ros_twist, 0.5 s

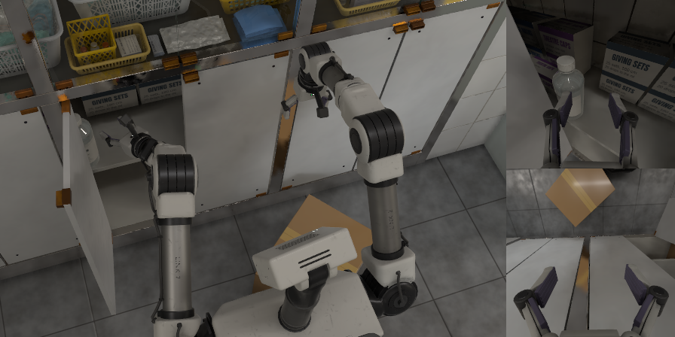R 597 -246 862, 0 0 -100, 0 100 0, 96. L 772 249 738, 82 44 -37, 48 -87 2, 56. Camera -277 282 2257, 46 -21 -86, -32 -95 6

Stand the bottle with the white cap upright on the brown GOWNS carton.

right_twist: {linear: {x: 0.000, y: 0.000, z: 0.000}, angular: {x: 0.00, y: 0.00, z: 0.00}}
right_gripper: {position: 0.096}
left_twist: {linear: {x: 0.020, y: 0.008, z: -0.010}, angular: {x: 0.16, y: -0.16, z: 0.46}}
left_gripper: {position: 0.056}
